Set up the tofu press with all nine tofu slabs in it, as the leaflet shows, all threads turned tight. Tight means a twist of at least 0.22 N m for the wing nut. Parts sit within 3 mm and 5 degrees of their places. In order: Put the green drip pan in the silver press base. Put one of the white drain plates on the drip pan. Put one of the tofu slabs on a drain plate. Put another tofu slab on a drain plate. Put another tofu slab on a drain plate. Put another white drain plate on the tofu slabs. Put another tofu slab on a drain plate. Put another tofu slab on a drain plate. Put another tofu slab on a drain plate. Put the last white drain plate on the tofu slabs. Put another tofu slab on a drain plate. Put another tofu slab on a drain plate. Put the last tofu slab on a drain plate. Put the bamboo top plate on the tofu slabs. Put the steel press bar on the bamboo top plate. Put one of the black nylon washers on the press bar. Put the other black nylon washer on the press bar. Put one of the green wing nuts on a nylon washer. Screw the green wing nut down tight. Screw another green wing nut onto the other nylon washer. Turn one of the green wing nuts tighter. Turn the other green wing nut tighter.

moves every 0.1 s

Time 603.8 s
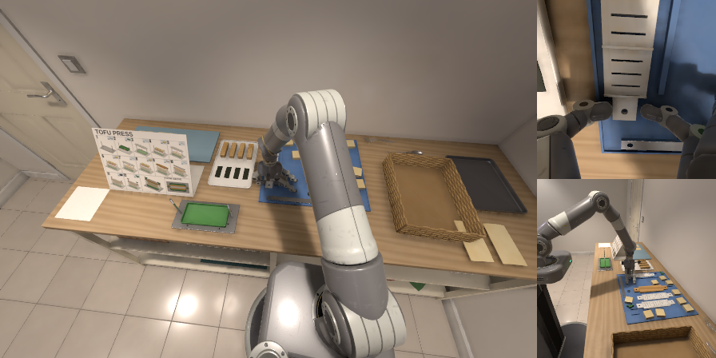C555 R501717393500600500599500488036t500469658i530625657m500529660r470625657e523570336 E510555

Rt500511500m500488499
Rt500499499i500499501m500498498
Rt500500497i500495504m500495496r500496503
R501501500i500493506r500495505
Rt500502499i500493506m500494498r500493506
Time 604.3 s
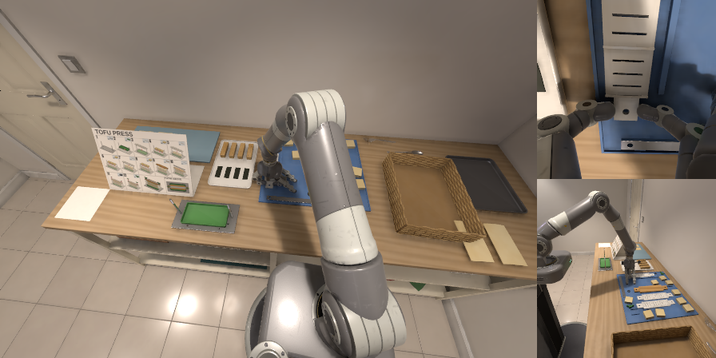C555 R501717393500600500599500488029t500472658i530621660m500524659r470622659e523570336 E510555

R500500500t500503499i500494505m500495499r500492506
R500501500i500493505r500495504
Rt500504498i500494504m500494498r500495503
Rt500505498i500493505m500493498r500493505
Rt500506498i500492505m500492497r500493505
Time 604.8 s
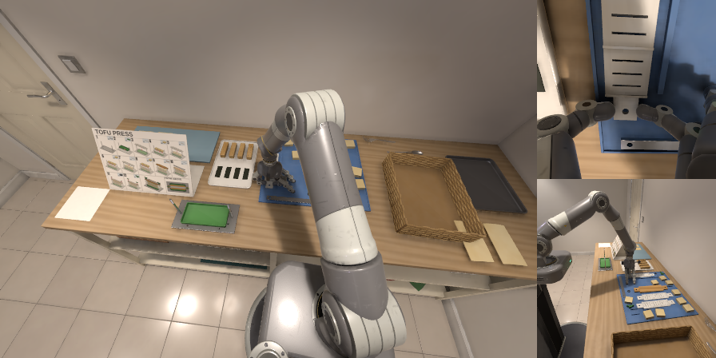C555 R501717393501600500599499488028t500472658i530615665m500524660r470615665e522570336 E510555

Ri500492505r500492505
Rt500507497i500492505m500491496r500492505
Rt500507497i500492505m500489496r500492505
R498498500t500508497i500492505m500488495r500492505
R498492500
